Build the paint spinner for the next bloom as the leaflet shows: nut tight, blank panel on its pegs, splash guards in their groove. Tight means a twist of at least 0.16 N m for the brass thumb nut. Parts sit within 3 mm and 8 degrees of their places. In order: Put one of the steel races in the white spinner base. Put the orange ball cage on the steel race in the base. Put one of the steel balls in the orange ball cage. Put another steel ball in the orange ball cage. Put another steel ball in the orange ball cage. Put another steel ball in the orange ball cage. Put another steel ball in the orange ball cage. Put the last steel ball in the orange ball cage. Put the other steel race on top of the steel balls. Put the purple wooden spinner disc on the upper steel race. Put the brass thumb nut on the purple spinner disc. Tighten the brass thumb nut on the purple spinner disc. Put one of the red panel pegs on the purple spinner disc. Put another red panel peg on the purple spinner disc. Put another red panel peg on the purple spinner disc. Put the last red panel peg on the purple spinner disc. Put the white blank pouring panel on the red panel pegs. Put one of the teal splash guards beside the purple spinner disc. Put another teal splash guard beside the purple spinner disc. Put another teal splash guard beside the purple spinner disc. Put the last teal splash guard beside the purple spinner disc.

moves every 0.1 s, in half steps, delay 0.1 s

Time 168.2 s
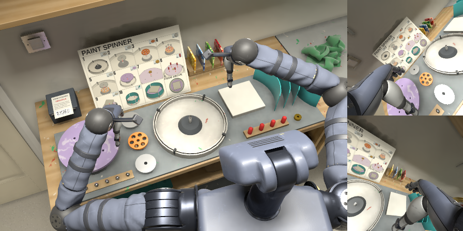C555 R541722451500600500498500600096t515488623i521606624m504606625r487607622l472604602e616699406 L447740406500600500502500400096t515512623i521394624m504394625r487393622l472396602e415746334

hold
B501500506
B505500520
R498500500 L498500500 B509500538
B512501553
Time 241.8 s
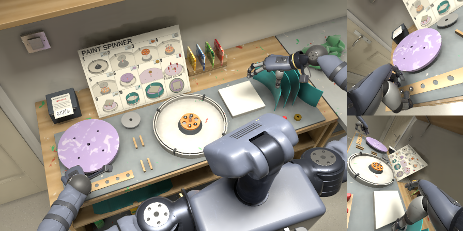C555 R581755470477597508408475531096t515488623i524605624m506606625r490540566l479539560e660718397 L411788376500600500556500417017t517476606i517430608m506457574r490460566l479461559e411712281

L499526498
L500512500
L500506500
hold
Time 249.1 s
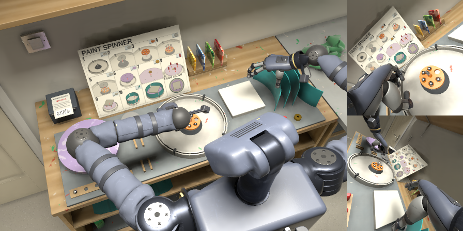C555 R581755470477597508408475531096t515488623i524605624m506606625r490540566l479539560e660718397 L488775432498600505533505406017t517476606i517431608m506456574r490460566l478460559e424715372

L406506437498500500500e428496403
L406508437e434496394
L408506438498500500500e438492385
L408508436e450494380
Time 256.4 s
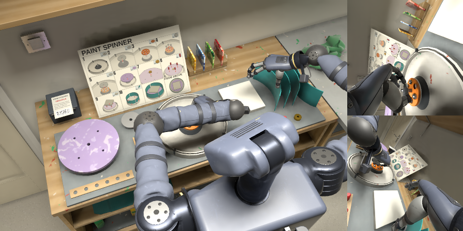C555 R581755470477597508408475531096t515488623i524605624m506606625r490540566l479539560e660718397 L514783446446584494533514406003t518467606i519441608m506455563r490457556l478458551e474729396

L498522500e499528494
L498510500
L499502498500500500500
hold
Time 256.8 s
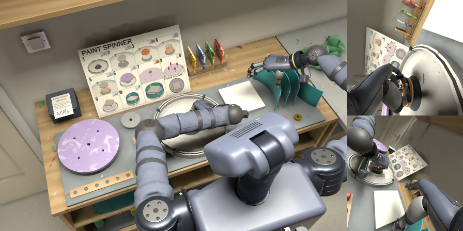C555 R581755470477597508408475531096t515488623i524605624m506606625r490540566l479539560e660718397 L514786446446584494532514406003t517466606i519441608m506455563r490457556l478458551e474733395

hold
Lt501496498i500506497
L500500500t500499499i500502499e499514496
Lt500501500i500499500e501516496
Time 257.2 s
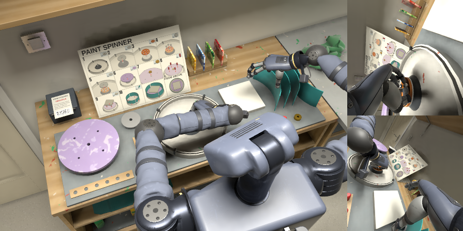C555 R581755470477597508408475531096t515488623i524605624m506606625r490540566l479539560e660718397 L514786446446584494532514406003t517466606i519441608m506455563r490457556l478458551e474733395

Lt500502500i501498500
Lt500504501i500497500e500508498
Lt500505501i500496500
Lt500509501i499491499m500501505r500502504l500502504
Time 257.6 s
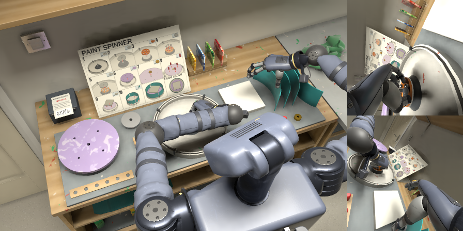C555 R581755470477597508408475531096t515488623i524605624m506606625r490540566l479539560e660718397 L514786446446584494532514406006t517468606i519439608m506455563r490457556l478458551e474735395

Lt500510502i499493499m500502507l500501503
Lt500510502m500502508r500502507l501502506
L498496500t500511501i499496500m500500506r500500504l501501503
L498486500t498517503i497488503m500499504r500500503l500500502
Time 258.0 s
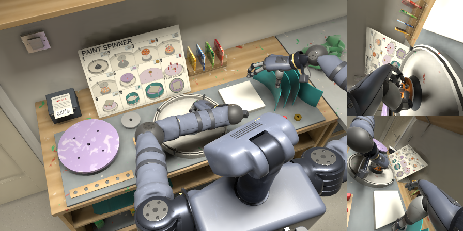C555 R581755470477597508408475531096t515488623i524605624m506606625r490540566l479539560e660718397 L514786446446584494532514406017t516476606i518431608m506457570r490459560l478460554e474735395

L496468499t498523511i497481515r500500502l500500502
L487446501500500498500t499519516i498476517r500500502
L469440503500500492500t500520512i500475510m500500501r500500502
L439456504501500486500t503512505r500500502l500500502
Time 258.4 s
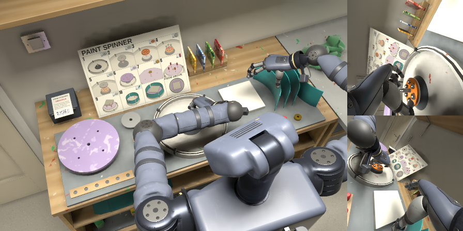C555 R581755470477597508408475531096t515488623i524605624m506606625r490540566l479539560e660718397 L512778446447585494532514406056t515502621i514406624m506456573r490459564l478461558e469731395

L414476507503502480500t501506501
L397490509502502476500t499502500r500501501e384494459
L389496509502502474500e381494446
L385498508502502472500l501500500e384496434
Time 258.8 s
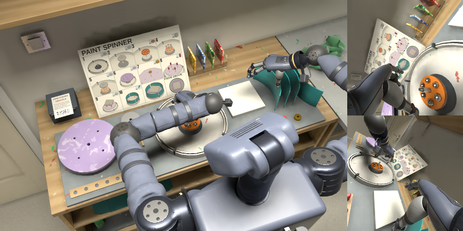C555 R581755470477597508408475531096t515488623i524605624m506606625r490540566l479539560e660718397 L494773448461592496533510406071t515512623i515395624m506456574r490460566l478461559e446729387

L385498508502502472500
L385498510502502472500
L387500511502502472500
L391500510502502474500
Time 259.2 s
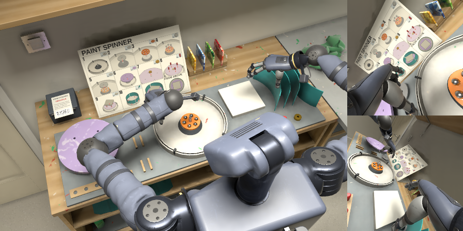C555 R581755470477597508408475531096t515488623i524605624m506606625r490540566l479539560e660718397 L470773450481598498533505406071t515512623i515395624m506456574r490460566l479461559e425730370

L400504508503500476500e446494434
L416518507503500480500
L437534506501500486500
L464548504502500492500
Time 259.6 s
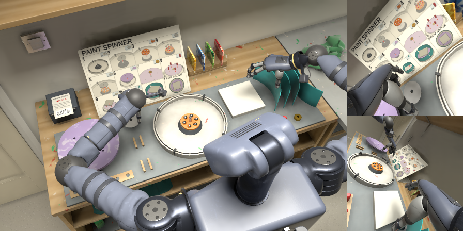C555 R581755470477597508408475531096t515488623i524605624m506606625r490540566l479539560e660718397 L451776452497600499533500405071t515512623i515395624m506456574r490460566l479461559e417730359

L484550500501500496500
L496540499
L500522500
L502510500
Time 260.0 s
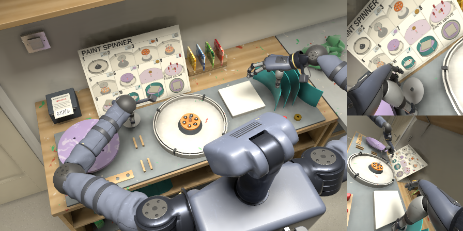C555 R581755470477597508408475531096t515488623i524605624m506606625r490540566l479539560e660718397 L447785452500600499533500405071t515512623i515395623m506456574r490460566l479461559e417733357

L500506500
hold
hold
hold
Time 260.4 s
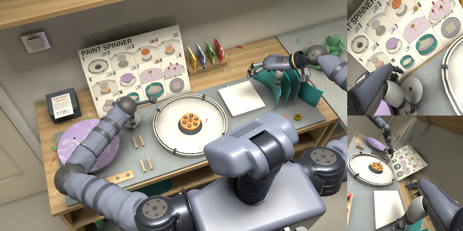C555 R581755470477597508408475531096t515488623i524605624m506606625r490540566l479539560e660718397 L448786452500600500533500405071t515512623i515395623m506456574r490460566l479461559e417734357

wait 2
Li502499500m499500508
Li505499501m499493528
Li507500501m499467546
Li507501501m501443541
Li502500500m501444523
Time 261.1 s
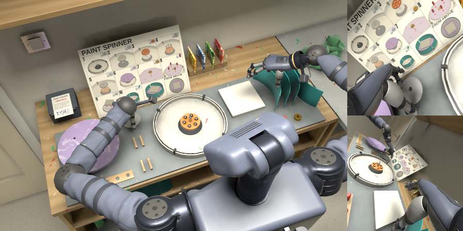C555 R581755470477597508408475531096t515488623i524605624m506606625r490540566l479539560e660718397 L448786452500600500533500405080t515512623i521394624m506441613r490460566l479461559e417734357

Li502500500m501469504
Lm500487500
hold
L500502498t500496501i500505500m500504500
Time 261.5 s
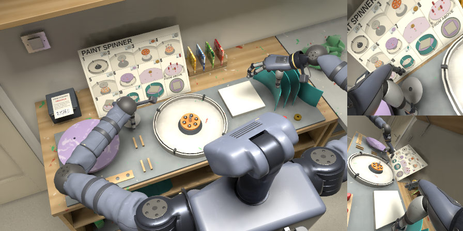C555 R581755470477597508408475531096t515488623i524605624m506606625r490540566l479539560e660718397 L448786452500600500533500405096t515512623i524396625m506394626r490460566l479461559e417734357

L501512496m500504499
L499522494t500495501i500503500m500504500
L499524496t500495501i500496499
L498520500t500491502i500496499m500503501r500500498l500500499
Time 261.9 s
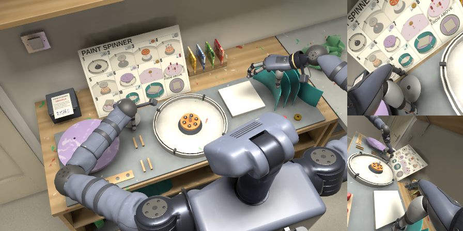C555 R581755470477597508408475531096t515488623i524605624m506606625r490540566l479539560e660718397 L448789451500600500533500405090t515507624i523404627m506399625r490460566l479461559e417735356

L500514500t500499500i500497498m500502500r499500500l500501500
L502508500t500497500i500498499m500502500r500499500
Lt500504499m500500499r500500501l500500501
Li501500500
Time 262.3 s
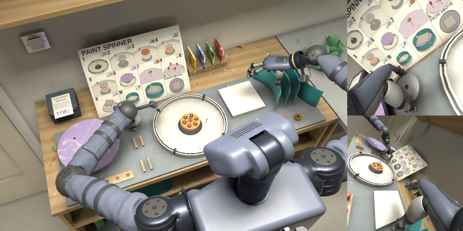C555 R581755470477597508408475531096t515488623i524605624m506606625r490540566l479539560e660718397 L448792451500600500533500405088t515503625i523399625m506401625r490460566l479461560e418737356

Lm500499500
hold
Lt500496500i500504500m500506501
Lm500505500
Lt500496500i500503500m500505500
Lt500496500i500503500m500504500
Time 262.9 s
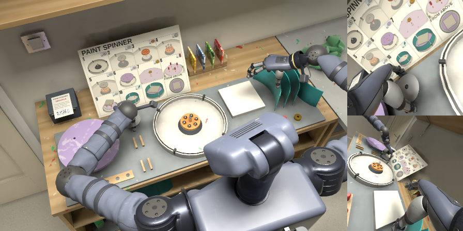C555 R581755470477597508408475531096t515488623i524605624m506606625r490540566l479539560e660718397 L448792451500600500533500405082t515502625i524404626m506405625r490460566l479461560e418737356

Lt500496500i500504500m500505500
Lt500496500m500505500
Lt500501500i500503500m500505500
Li500503500m500499500
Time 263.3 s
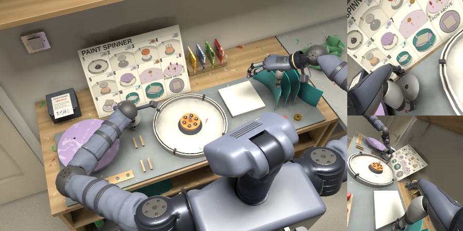C555 R581755470477597508408475531096t515488623i524605624m506606625r490540566l479539560e660718397 L448792451500600500533500405075t515500625i524409626m506410626r490460566l479461560e418737356

Li500504500m500499500
hold
Lt500498500i499500500m500502500
Lt500491501i499503500m500505500r500500498l500500498
Lt501484501i499506500m500508499r500500497
Lt501482500i500508500m500508499l501500497
Li500509500m500509499r500500497
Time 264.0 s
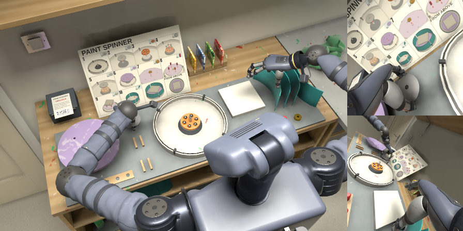C555 R581755470477597508408475531096t515488623i524605624m506606625r490540566l479539560e660718397 L448792451500600500533500405073t515499625i523411626m506411626r490460564l478461558e418737356

Lt501483500r500500497l501499497
L500500500t500483500i499509500m500509499
Lr500500497l500500498
Ll500500498
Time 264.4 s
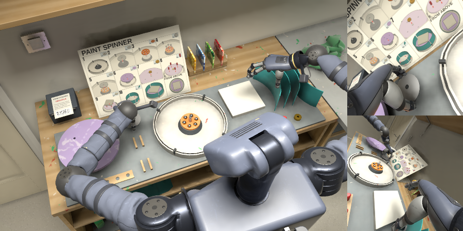C555 R581755470477597508408475531096t515488623i524605624m506606625r490540566l479539560e660718397 L448792451500600500533500405071t515497625i524411625m506411625r490460560l479460555e418737356

Lr500499497l500500498
hold
Lr500499498l500499498
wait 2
L500488498r499499499l500499499
L500470498
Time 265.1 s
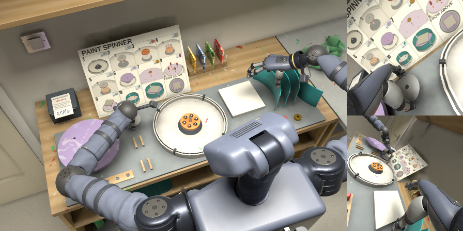C555 R581755470477597508408475531096t515488623i524605624m506606625r490540566l479539560e660718397 L448792451500600500533500405071t514497625i524411625m506411625r490459557l478459552e418737356

L500440500t501483500i499510500m501509499r499499499e491472502
L504420501e490462506
L525418498e497468512
L551432493e507478522
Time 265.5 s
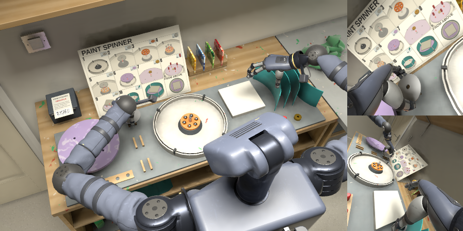C555 R581755470477597508408475531096t515488623i524605624m506606625r490540566l479539560e660718397 L448779451500600500533500405069t514497625i524412626m506413625r490458556l478458551e416730358

L580456490e517486533
L602478487
L614492487
L616496486
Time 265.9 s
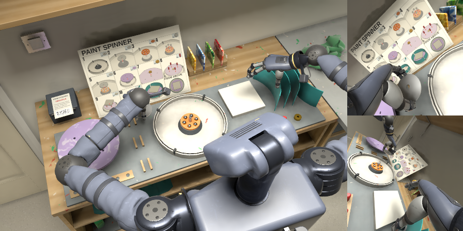C555 R581755470477597508408475531096t515488623i524605624m506606625r490540566l479539560e660718397 L467771449500600500533500405069t514497625i524412626m506413625r490458556l478458551e422730366

L614498485
L612500485e557508554
L610500486e560504553
L601498489e562506549
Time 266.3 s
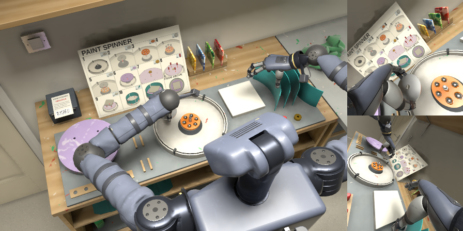C555 R581755470477597508408475531096t515488623i524605624m506606625r490540566l479539560e660718397 L491771446500600500533500405069t514497625i524412626m506413625r490458556l478458551e434732378

L587502489t502482500m500508499r500499500e556508540
L568506491e547508529
L540510495e529508515
L517512496e513508505
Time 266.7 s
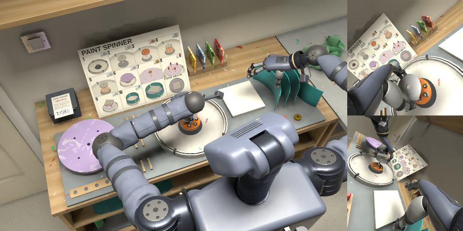C555 R581755470477597508408475531096t515488623i524605624m506606625r490540566l479539560e660718397 L508772444500600500533500405069t515497625i524412626m506413625r490457556l478458551e444734385

L504510499e502504500
L500506500500500498500
L500500500
hold
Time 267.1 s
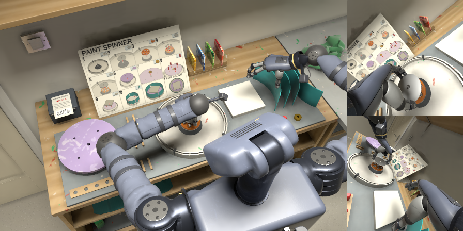C555 R581755470477597508408475531096t515488623i524605624m506606625r490540566l479539560e660718397 L509774444500600500533500406069t515497625i524412626m506413625r490457556l478458551e445734384

hold
hold
L494502501499500498500
L490506500497500493500
L492508500
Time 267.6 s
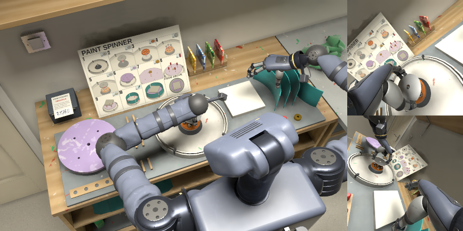C555 R581755470477597508408475531096t515488623i524605624m506606625r490540566l479539560e660718397 L509774444501600499533499406069t515497625i524412626m506413625r490457556l478458551e444734384

L496508499
L500508500
L500508500
L500506500
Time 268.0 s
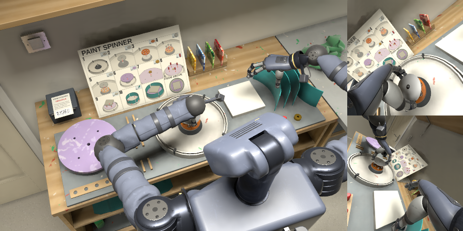C555 R581755470477597508408475531096t515488623i524605624m506606625r490540566l479539560e660718397 L508776444503600499533498406069t515497625i524412626m506413625r490457556l478458551e443736383

L500506500
hold
hold
Lt500483500
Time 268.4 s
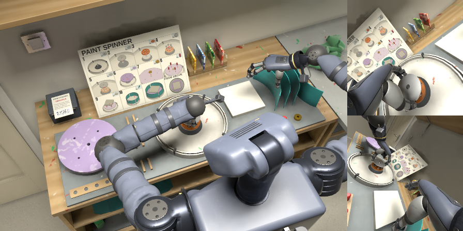C555 R581755470477597508408475531096t515488623i524605624m506606625r490540566l479539560e660718397 L508778444503600499533498406069t515497625i524412626m506413625r490457556l478458551e443737383

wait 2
L500500500498500500500
L498502500
hold
L500502498
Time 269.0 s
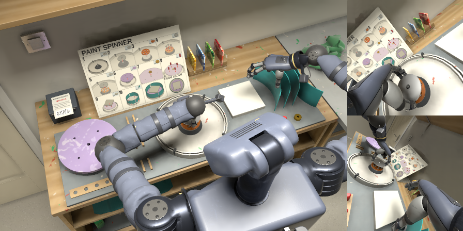C555 R581755470477597508408475531096t515488623i524605624m506606625r490540566l479539560e660718397 L508778444503600498533497406069t515497625i524412626m506413625r490457556l478458551e443737383

L500504498
L500506500
L500504500
L500502500
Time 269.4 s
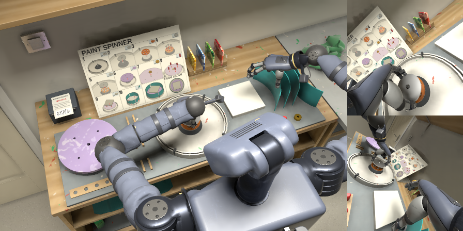C555 R581755470477597508408475531096t515488623i524605624m506606625r490540566l479539560e660718397 L508779444503600498533497406069t515497625i524412626m506413625r490457556l478458551e443737383

hold
hold
hold
L500506498
L500512498
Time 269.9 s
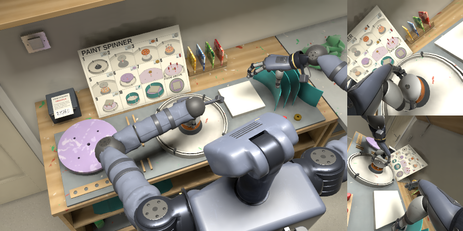C555 R581755470477597508408475531096t515488623i524605624m506606625r490540566l479539560e660718397 L508779444503600498533497406069t515497625i524412626m506413625r490457556l478458551e443737383

L498512500
L498510500
L500506500
L500504500
